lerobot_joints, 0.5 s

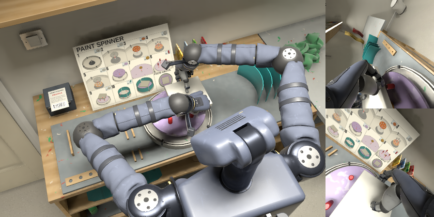R joints 104 23 -104 87 85 -72 64, 584 -59 169, -28 -1 -96, 96 2 -28, 63, tips 15 8 124, 24 86 126, 6 86 125, -10 40 66, -21 39 59. L joints 81 25 -84 117 58 -59 1, 457 -67 152, 43 1 -90, -2 100 0, 0, tips 18 -42 123, 17 -50 125, 6 -45 63, -10 -43 56, -22 -42 51. Torso joints 674. Base. Camera -208 246 1199, 56 -15 -82, -30 -95 -3
{"right_j1.pos": 103.8, "right_j2.pos": 22.8, "right_j3.pos": -104.5, "right_j4.pos": 86.7, "right_j5.pos": 84.5, "right_j6.pos": -72.2, "right_j7.pos": 64.1, "right_grip.pos": 65, "right_thumb_x.pos": 15.2, "right_thumb_y.pos": 8.4, "right_thumb_z.pos": 124.1, "right_index_x.pos": 24.3, "right_index_y.pos": 85.9, "right_index_z.pos": 125.5, "right_middle_x.pos": 6.4, "right_middle_y.pos": 86.0, "right_middle_z.pos": 125.2, "right_ring_x.pos": -9.7, "right_ring_y.pos": 40.0, "right_ring_z.pos": 65.6, "right_little_x.pos": -21.1, "right_little_y.pos": 38.5, "right_little_z.pos": 59.3, "left_j1.pos": 81.0, "left_j2.pos": 24.7, "left_j3.pos": -84.4, "left_j4.pos": 117.2, "left_j5.pos": 57.8, "left_j6.pos": -59.1, "left_j7.pos": 0.6, "left_grip.pos": 0, "left_thumb_x.pos": 17.6, "left_thumb_y.pos": -42.1, "left_thumb_z.pos": 122.7, "left_index_x.pos": 17.3, "left_index_y.pos": -49.8, "left_index_z.pos": 125.1, "left_middle_x.pos": 6.2, "left_middle_y.pos": -45.0, "left_middle_z.pos": 62.9, "left_ring_x.pos": -10.5, "left_ring_y.pos": -43.2, "left_ring_z.pos": 55.8, "left_little_x.pos": -22.2, "left_little_y.pos": -42.1, "left_little_z.pos": 51.3, "t1.pos": 674.3, "forward.pos": 0.0, "left.pos": 0.0, "turn_left.pos": 0.0}

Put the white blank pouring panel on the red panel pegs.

{"right_j1.pos": 102.0, "right_j2.pos": 16.8, "right_j3.pos": -103.8, "right_j4.pos": 85.7, "right_j5.pos": 83.7, "right_j6.pos": -73.2, "right_j7.pos": 69.3, "right_grip.pos": 49, "right_thumb_x.pos": 14.6, "right_thumb_y.pos": 8.5, "right_thumb_z.pos": 123.9, "right_index_x.pos": 22.3, "right_index_y.pos": 73.0, "right_index_z.pos": 124.7, "right_middle_x.pos": 6.4, "right_middle_y.pos": 73.9, "right_middle_z.pos": 124.2, "right_ring_x.pos": -9.7, "right_ring_y.pos": 40.0, "right_ring_z.pos": 65.7, "right_little_x.pos": -21.4, "right_little_y.pos": 38.8, "right_little_z.pos": 58.5, "left_j1.pos": 79.2, "left_j2.pos": 33.9, "left_j3.pos": -84.3, "left_j4.pos": 122.8, "left_j5.pos": 58.2, "left_j6.pos": -56.9, "left_j7.pos": -2.9, "left_grip.pos": 0, "left_thumb_x.pos": 19.3, "left_thumb_y.pos": -72.1, "left_thumb_z.pos": 106.7, "left_index_x.pos": 24.0, "left_index_y.pos": -17.9, "left_index_z.pos": 105.6, "left_middle_x.pos": 6.2, "left_middle_y.pos": -45.1, "left_middle_z.pos": 62.8, "left_ring_x.pos": -10.2, "left_ring_y.pos": -43.1, "left_ring_z.pos": 55.8, "left_little_x.pos": -21.8, "left_little_y.pos": -41.8, "left_little_z.pos": 51.6, "t1.pos": 674.4, "forward.pos": 0.0, "left.pos": 0.0, "turn_left.pos": 0.0}
